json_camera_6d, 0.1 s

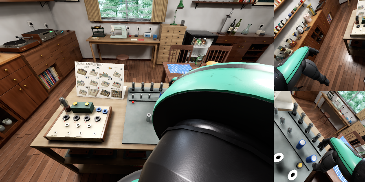R 290 -15 814, -2 74 67, -37 -63 68, 58, tips 15 11 124, 23 83 125, 7 84 125, -10 41 66, -21 39 60. L -499 256 -54, -2 75 66, 77 43 -47, 96, tips 15 12 123, 21 -106 124, 4 -106 125, -13 -107 122, -28 -104 102. Base. Head -50 40. Camera 660, 2 -75 -66
{"right": {"position": [0.290, -0.015, 0.814], "rotation": [-0.928, 0.234, -0.291, -0.373, -0.626, 0.685], "gripper": 0.058, "thumb": [0.015, 0.011, 0.124], "index": [0.023, 0.083, 0.125], "middle": [0.007, 0.084, 0.125], "ring": [-0.010, 0.041, 0.066], "little": [-0.021, 0.039, 0.060]}, "left": {"position": [-0.499, 0.256, -0.054], "rotation": [0.642, -0.498, 0.583, 0.767, 0.433, -0.473], "gripper": 0.096, "thumb": [0.015, 0.012, 0.123], "index": [0.021, -0.106, 0.124], "middle": [0.004, -0.106, 0.125], "ring": [-0.013, -0.107, 0.122], "little": [-0.028, -0.104, 0.102]}, "base": [0.000, 0.000, 0.000], "head": [-0.876, 0.706]}

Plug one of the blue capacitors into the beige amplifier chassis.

{"right": {"position": [0.297, -0.001, 0.828], "rotation": [-0.932, 0.237, -0.273, -0.361, -0.631, 0.686], "gripper": 0.058, "thumb": [0.015, 0.011, 0.124], "index": [0.023, 0.083, 0.125], "middle": [0.007, 0.084, 0.125], "ring": [-0.010, 0.041, 0.066], "little": [-0.021, 0.039, 0.060]}, "left": {"position": [-0.500, 0.257, -0.053], "rotation": [0.642, -0.498, 0.583, 0.767, 0.433, -0.474], "gripper": 0.096, "thumb": [0.015, 0.012, 0.123], "index": [0.021, -0.106, 0.124], "middle": [0.004, -0.106, 0.125], "ring": [-0.013, -0.107, 0.122], "little": [-0.028, -0.104, 0.102]}, "base": [0.000, 0.000, 0.000], "head": [-0.876, 0.706]}
